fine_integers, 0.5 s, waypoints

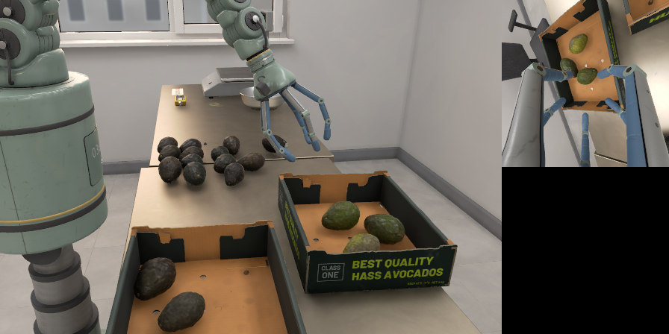R 610 -108 205, 45 -23 -86, -16 93 -33, 89, tips 0 -49 192, 46 -15 191, 29 40 192, -32 44 191, -47 -15 192. Camera 349 -975 534, 14 91 -39, 99 -16 0
61039,-10798,20478,-3271,26492,-4091,8935,0,-4901,19186,4597,-1494,19103,2925,4026,19174,-3166,4357,19142,-4667,-1516,19163

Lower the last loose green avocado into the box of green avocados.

60325,-10650,20780,-3275,26599,-4076,8568,0,-4898,19190,4564,-1526,19110,2930,4045,19170,-2885,3983,19142,-4670,-1550,19157
